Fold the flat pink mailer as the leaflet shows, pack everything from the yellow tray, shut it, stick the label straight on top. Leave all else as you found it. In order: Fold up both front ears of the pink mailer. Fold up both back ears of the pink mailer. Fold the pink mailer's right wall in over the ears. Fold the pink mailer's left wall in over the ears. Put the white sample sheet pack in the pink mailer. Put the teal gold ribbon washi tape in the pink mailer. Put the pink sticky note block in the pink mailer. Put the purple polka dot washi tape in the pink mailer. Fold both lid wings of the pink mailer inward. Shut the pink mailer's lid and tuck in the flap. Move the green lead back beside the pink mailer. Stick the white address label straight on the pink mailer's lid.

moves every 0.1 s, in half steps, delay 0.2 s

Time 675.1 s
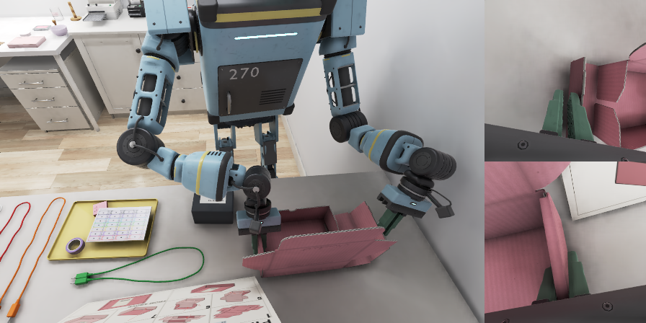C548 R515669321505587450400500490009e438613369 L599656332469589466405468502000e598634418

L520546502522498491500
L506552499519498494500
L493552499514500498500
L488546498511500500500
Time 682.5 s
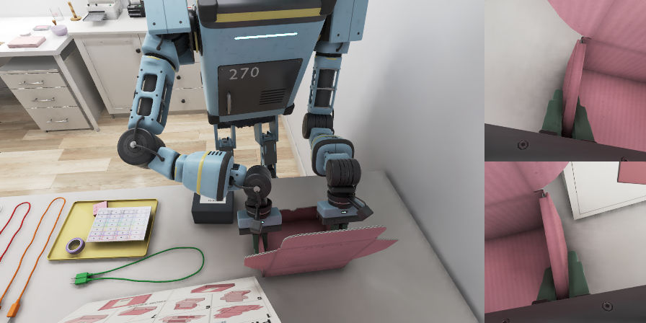C548 R515669321505587450400501490009e438614369 L570668327505585447401500490009e572644429

L504532498
L504538498502502499507
L502546499502502499507
L501542497500502500507
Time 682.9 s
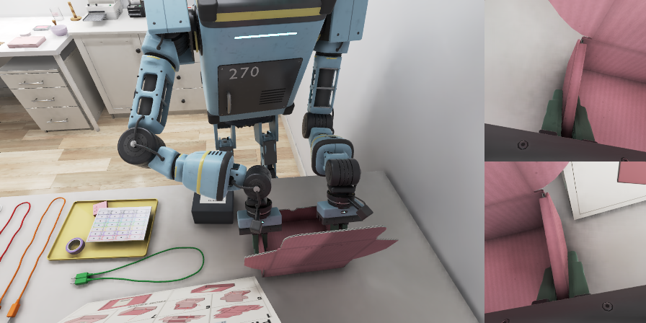C548 R515669321505587450400501490009e438613369 L570669327506585447401500489010e572644429

L501542497
hold
hold
hold
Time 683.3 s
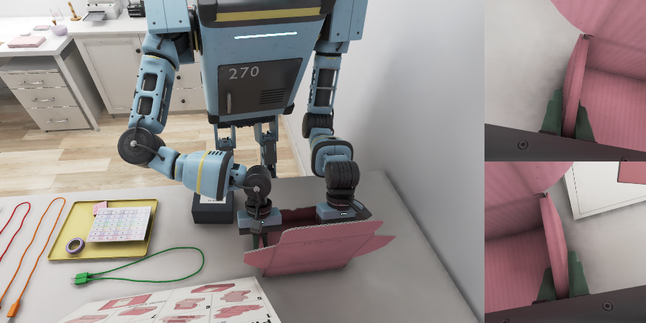C548 R515669321505587450400501490009e439613369 L570670328506585448401500489009e572644429

hold
hold
R497514497 L503530497498502501490
R498510496 L503522497
R498506496e498498501 L501512497
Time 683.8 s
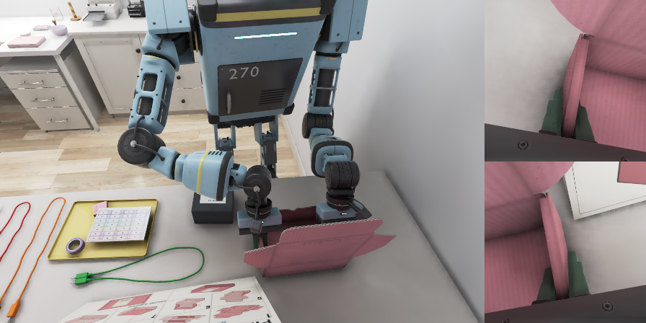C548 R515669321505587450400501490009e438614369 L570670328506585448401500489009e572644429

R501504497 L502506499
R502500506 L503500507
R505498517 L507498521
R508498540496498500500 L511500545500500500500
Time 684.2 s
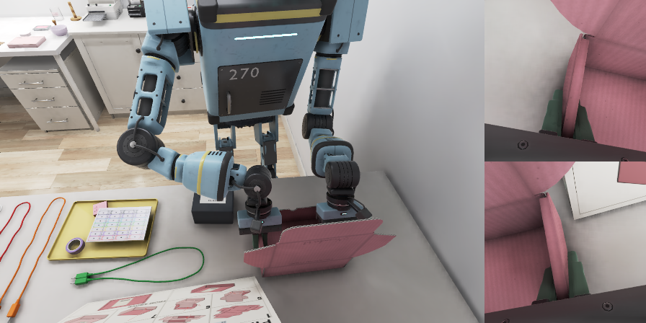C548 R515669321505586450400500490009e438613368 L570670328505585448401500489009e572645430

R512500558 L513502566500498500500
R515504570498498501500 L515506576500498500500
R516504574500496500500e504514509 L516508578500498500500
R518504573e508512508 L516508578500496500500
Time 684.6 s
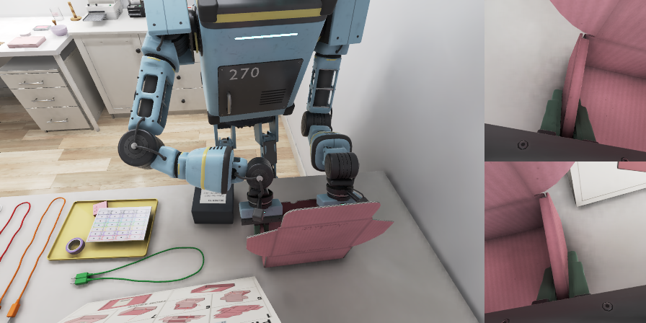C548 R517669331506585447401500489009e438616371 L572669338506585447401500488011e573648441

R516504574500496500500 L516508578
R516502569500496500500 L517508575500496500500
R515504561500496500500 L514508568500496500500
R510506544500496500500 L510512550
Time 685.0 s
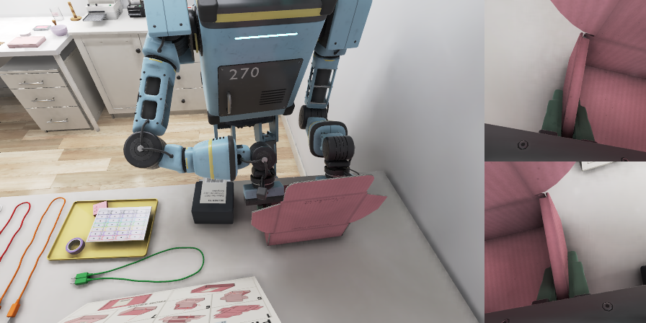C548 R520669346507585447401500488009e440620373 L575668355507585447401500487009e574651456

R507510525 L506514530500498500500
hold
R502508504 L502514504
hold
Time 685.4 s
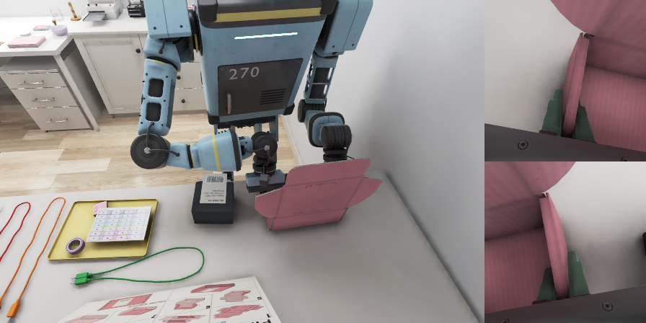C548 R522669354508585449401500486009e442621374 L576669364508585449401500485009e574651463

hold
R500500500500500500500 L500500500500500500500
hold
hold
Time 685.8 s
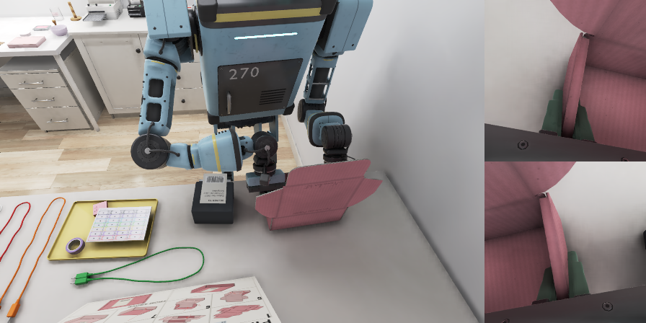C548 R522669355508586450401500486009e442622374 L576669364508586450401500485009e574651462

hold
R500502500500500500540 L500500500500500500540
R500502500500500500540 L500502500500500500540
R500502500500500500540 L500502500500500500533
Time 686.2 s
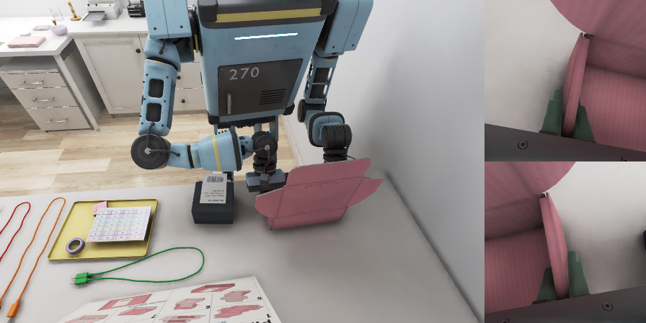C548 R522669354508586449401500486010e442622374 L576669364508586449401500485017e574651463

R500504500
hold
hold
hold
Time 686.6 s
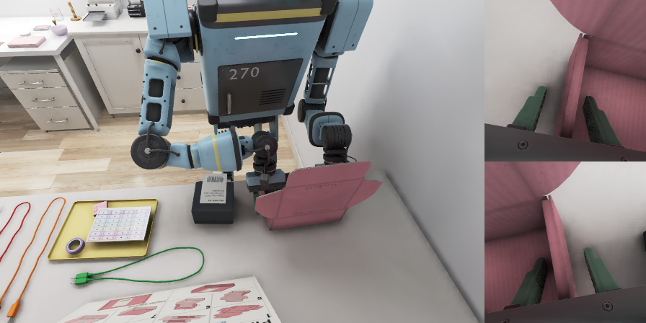C548 R522669354508586449401500486050e442622374 L576669364508586449401500485050e574651463

R500490504498500501500 L502490504497500499500
R498474512496498500500 L502476510
R498454516497498499500 L502458514497500499500
R497444519503500501500 L502444514497500499500
R498438520e509482485 L500436511496500500500
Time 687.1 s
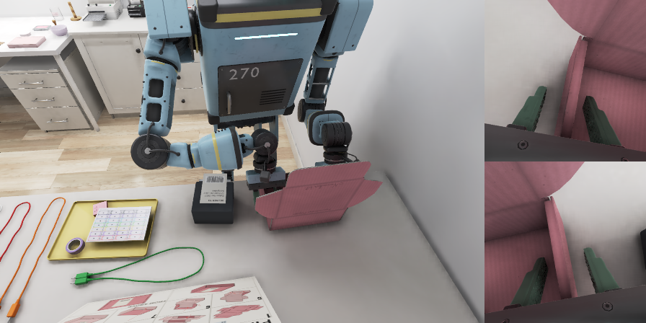C548 R522665356508585448401500485050e441621374 L577665365508585448401500485050e574651463

R497438523504500500500e511480485 L500438511496500500500
R489446515503498503500 L509448511
R481460506501494506500 L524462509497498499500
R464468496497490512500 L543468508496496500500
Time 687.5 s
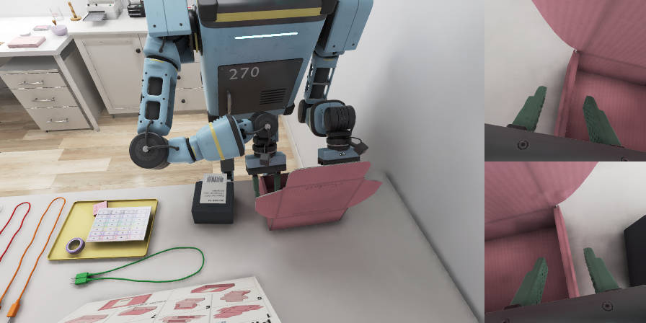C548 R521651361508586450401500484050e443617371 L577652368509583445401500485050e575651460

R448472490494484518500 L560472507496496500500
R429468482492476523500 L573484503496496500500
R412460477488472529500e426442484 L579498497493496499500
R399458472488468533500e414432491 L572506495493496499500
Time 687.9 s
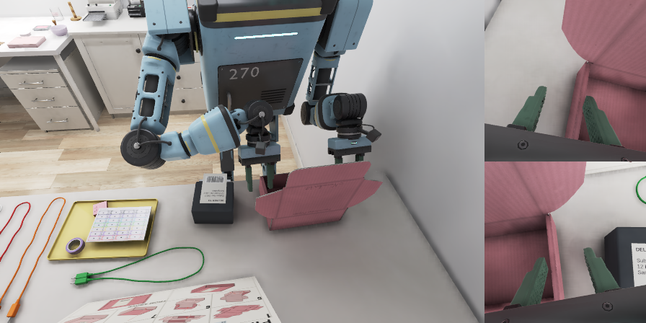C548 R512644360505585448404490475050e435611368 L587645370510581443402500483050e580651459

R396462470489466535500e406432503 L559510496496496500500
R396474464488468533500e399436519 L538506497497496499500
R398486459486468534500e397440533 L514504498
R399498452486466534500e397446548
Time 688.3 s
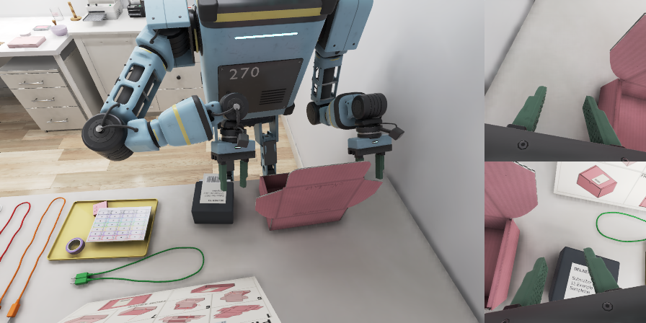C548 R491636353498580440418465455050e414596368 L601646369512579440402500480050e586650462

R400508449488466533500e402452561 L500500500
R399516447488466533500e411458571
R401518447486466534500e421460575
R401518447487466536500
